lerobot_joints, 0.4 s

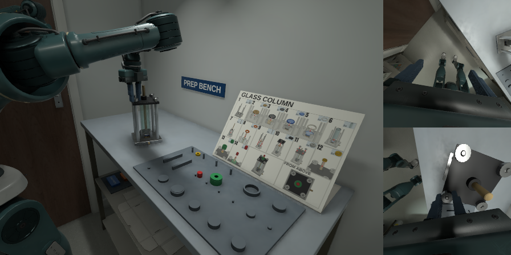R joints 112 51 -111 105 -77 83 164, 450 -237 219, 0 0 -100, 92 -39 0, 24. L joints 109 39 -82 108 -70 104 -107, 393 137 338, 0 0 -100, 0 -100 0, 110. Torso joints 489. Base. Camera -299 -676 412, 91 22 -36, 25 -97 3
{"right_j1.pos": 112.4, "right_j2.pos": 50.7, "right_j3.pos": -111.0, "right_j4.pos": 105.1, "right_j5.pos": -77.2, "right_j6.pos": 83.3, "right_j7.pos": 163.7, "right_grip.pos": 22, "left_j1.pos": 108.6, "left_j2.pos": 38.9, "left_j3.pos": -81.8, "left_j4.pos": 108.2, "left_j5.pos": -69.5, "left_j6.pos": 103.8, "left_j7.pos": -107.2, "left_grip.pos": 100, "t1.pos": 489.1, "forward.pos": 0.0, "left.pos": 0.0, "turn_left.pos": 0.0}

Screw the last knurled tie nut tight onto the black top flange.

{"right_j1.pos": 112.4, "right_j2.pos": 50.5, "right_j3.pos": -110.9, "right_j4.pos": 105.0, "right_j5.pos": -77.2, "right_j6.pos": 83.3, "right_j7.pos": 163.8, "right_grip.pos": 32, "left_j1.pos": 108.6, "left_j2.pos": 39.0, "left_j3.pos": -81.8, "left_j4.pos": 108.1, "left_j5.pos": -69.5, "left_j6.pos": 103.8, "left_j7.pos": -107.2, "left_grip.pos": 100, "t1.pos": 489.1, "forward.pos": -0.1, "left.pos": 0.0, "turn_left.pos": 0.0}
